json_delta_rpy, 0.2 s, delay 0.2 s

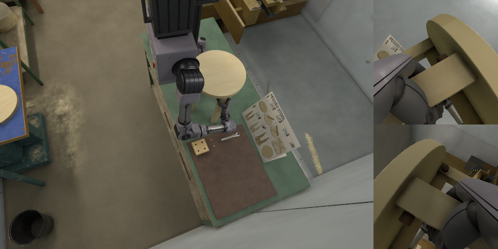R 289 -86 1211, -49 84 24, 87 48 9, 0, tips 15 37 120, 21 56 123, 5 46 120, -11 50 121, -31 61 109. L 289 129 1210, -48 -84 24, -88 48 -8, 0, tips 13 -36 120, 21 -56 123, 5 -46 120, -11 -53 122, -30 -59 108. Base. Camera -147 -738 2409, 14 38 -92, 97 -24 5

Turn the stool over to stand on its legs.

{"right": {"position": {"x": 1.7, "y": -0.5, "z": 0.0}, "rotation": {"roll": 0.0, "pitch": 0.2, "yaw": 0.7}}, "left": {"position": {"x": -0.6, "y": 0.2, "z": 0.1}, "rotation": {"roll": -0.2, "pitch": 0.0, "yaw": 0.7}}}
